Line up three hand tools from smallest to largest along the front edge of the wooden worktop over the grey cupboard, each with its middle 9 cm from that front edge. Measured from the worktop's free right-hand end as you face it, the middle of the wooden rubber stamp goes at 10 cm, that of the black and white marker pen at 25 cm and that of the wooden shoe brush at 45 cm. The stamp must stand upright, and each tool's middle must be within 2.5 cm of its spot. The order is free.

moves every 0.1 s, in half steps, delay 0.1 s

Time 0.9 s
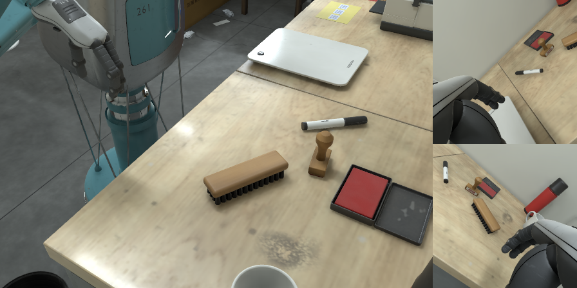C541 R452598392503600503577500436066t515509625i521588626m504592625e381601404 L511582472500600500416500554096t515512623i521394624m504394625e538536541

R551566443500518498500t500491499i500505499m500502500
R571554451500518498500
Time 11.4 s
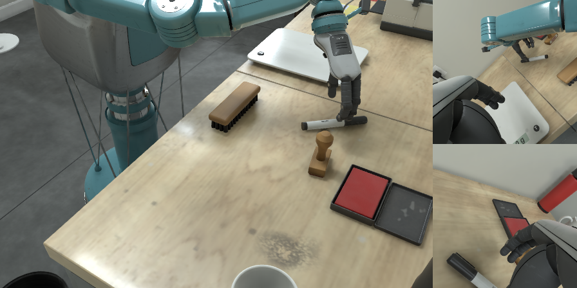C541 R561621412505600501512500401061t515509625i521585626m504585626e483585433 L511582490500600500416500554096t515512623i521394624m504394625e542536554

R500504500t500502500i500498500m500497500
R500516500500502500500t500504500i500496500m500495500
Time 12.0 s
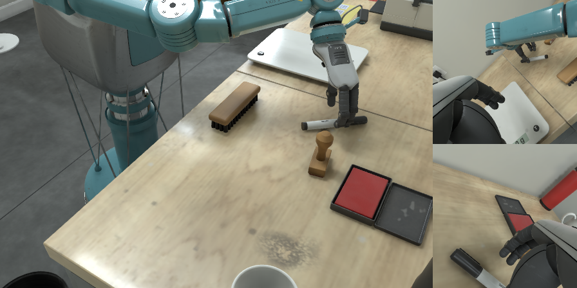C541 R561629412505600501511500401051t515513625i521580626m504578626e483589434 L511582490500600500416500554096t515512623i521394624m504394625e542536554

R500526500t500504500i500495500m500494500
R500514500t500504500i500494500m500494500
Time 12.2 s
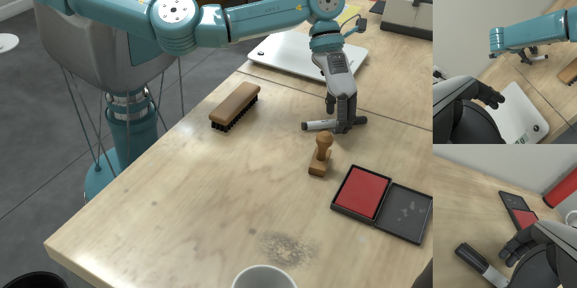C541 R561632412505600501511500401046t515515625i521577626m504574626e482590434 L511582490500600500416500554096t515512623i521394624m504394625e542536554

Rt500504500i500494500m500494500
R500506502t500505500i500494500m500494500
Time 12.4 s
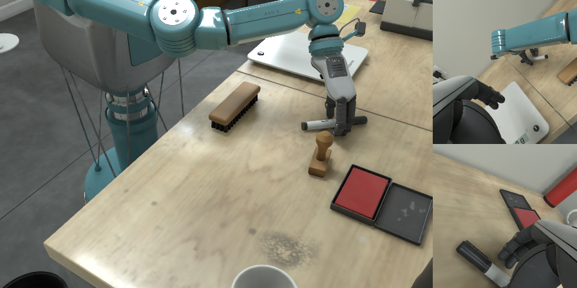C541 R561633412505600500511499401040t515517625i521574626m504571626e482590434 L511582490500600500416500554096t515512623i521394624m504394625e542536554

Rt500505500i500494500m500495500
Rt500506500i500494500m500495500
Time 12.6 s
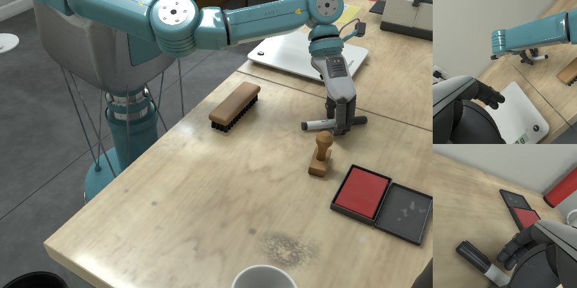C541 R561633412505600500511499401036t515519625i521571626m504569625e482590434 L511582490500600500416500554096t515512623i521394624m504394625e542536554

Rt500506500i500494500m500495500
Rt500507500i500493500m500495500
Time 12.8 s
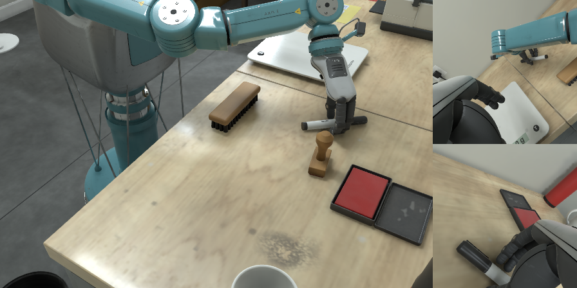C541 R561633412505600500511500401030t515521625i521566626m504565625e482590434 L511582490500600500416500554096t515512623i521394624m504394625e542536554

Rt500508499i500493499m500495500
Rt500509499i500493499m500495500
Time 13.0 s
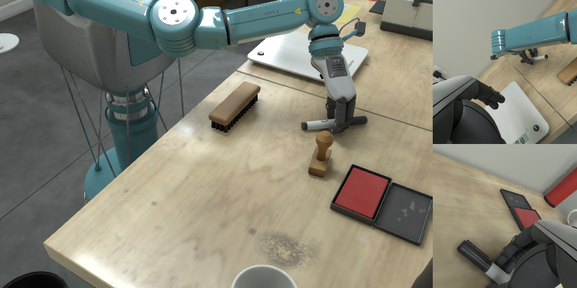C541 R561633412505600501512500401024t515523625i521562626m504562625e482590434 L511582490500600500416500554096t515512623i521394624m504394625e542536554

Rt500508499i500494500m500495500
Rt500506500m500495500
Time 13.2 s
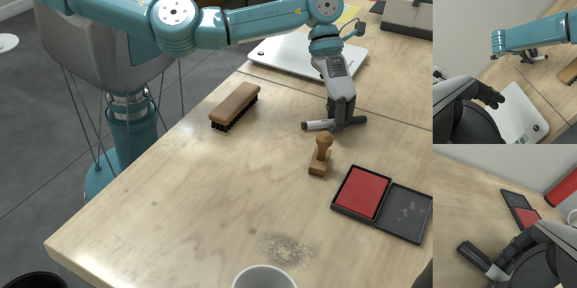C541 R561633412505600501511500401016t515528625i521558625m504559625e482590434 L511582490500600500416500554096t515512623i521394624m504394625e542536554

Rt500501500i500501500m500498500
Rt500506498i499496498m500499499
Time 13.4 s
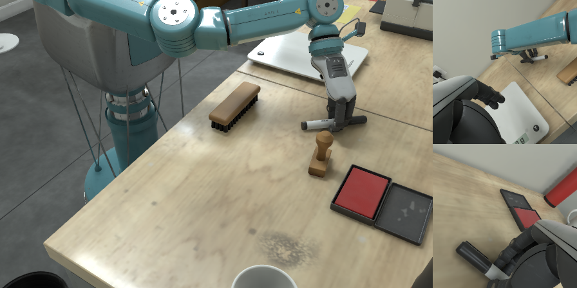C541 R561633412505600500511500401014t515528625i521557626m504558626e482590434 L511582490500600500416500554096t515512623i521394624m504394625e542536554

Rt501512496i499493497m500498498
Rt501516495i499490496m500496498
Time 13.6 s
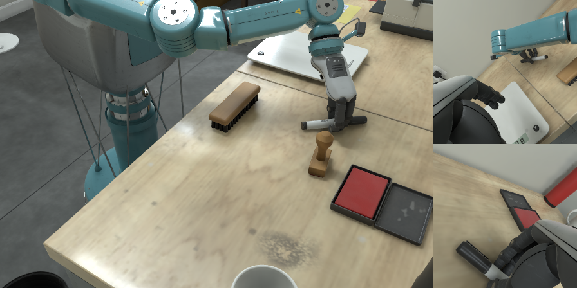C541 R561633412505600500511500401013t515529625i521557625m504558625e482590434 L511582490500600500416500554096t515512623i521394624m504394625e542536554

hold
R500500500
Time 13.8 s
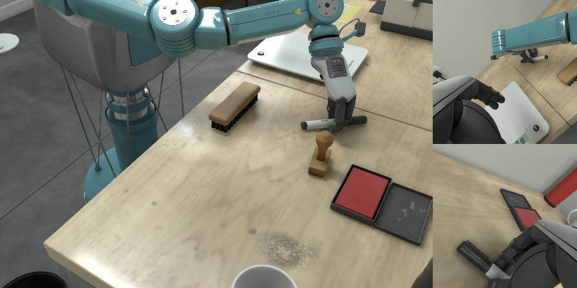C541 R561633412505600500511500401012t515530624i521557625m504558625e482591434 L511582490500600500416500554096t515512623i521394624m504394625e542536554

R500492500
R500480500
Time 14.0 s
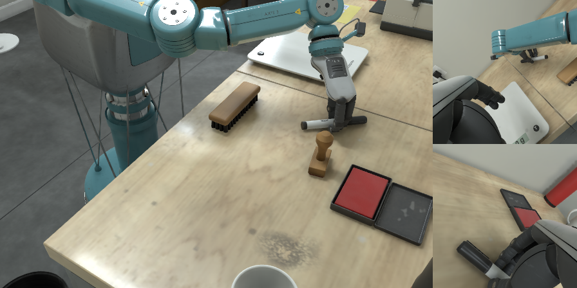C541 R561633412505600501511500401012t515530624i521557625m504558625e483590434 L511582490500600500416500554096t515512623i521394624m504394625e542536554

R500468500
R500464500
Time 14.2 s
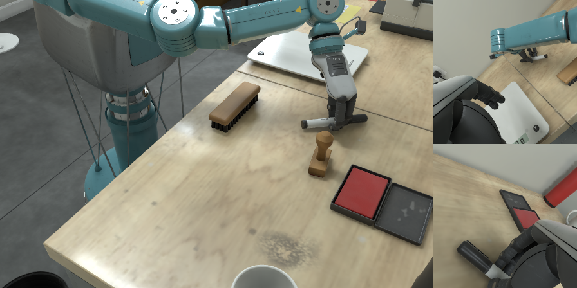C541 R561630412505600501511500401012t515530624i521557625m504558625e483589434 L511582490500600500416500554096t515512623i521394624m504394625e542536554

R500466500
R500478500
